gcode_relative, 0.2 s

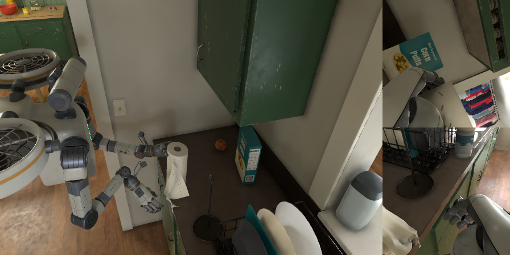R 352 -131 994, 57 9 -82, 16 -99 0, 57, tips 15 10 124, 21 83 125, 4 83 125, -12 83 122, -28 85 109. L 482 3 1180, 35 -88 33, -93 -37 2, 86, tips 15 7 124, 20 -95 126, 3 -93 127, -13 -93 123, -29 -106 101. Camera 249 -1013 2107, 23 76 -60, 96 -29 1

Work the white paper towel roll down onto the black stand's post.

T1 G91 G1 X-15.7 Y-4.5 Z1.0 A0.0 B0.0 C0.0 S57.7
T2 G91 G1 X0.0 Y0.0 Z0.0 A0.0 B0.0 C0.0 S71.2
